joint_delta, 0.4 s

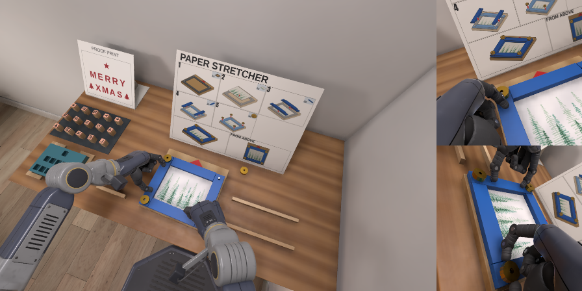R joints -42 -18 17 106 20 -54 -24, 334 -54 833, 0 1 -100, 70 71 0, 7, tips 4 31 107, 30 61 107, 6 44 69, -10 42 62, -21 41 56. L joints 3 -11 2 100 31 -55 -9, 413 128 846, -1 -43 -91, -100 3 0, 47, tips 17 -4 123, 15 -89 124, 7 -43 74, -10 -40 66, -21 -39 59. Torso joints 686. Base. Camera 261 -104 1470, 45 12 -88, 33 -94 4

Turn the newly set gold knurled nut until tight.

R500501500500500499500493t507505499i495494498m500500499r500500500l500500500 L499492499491504514489504t493504500i500501500m500500500r500500500l500501500 B500500500
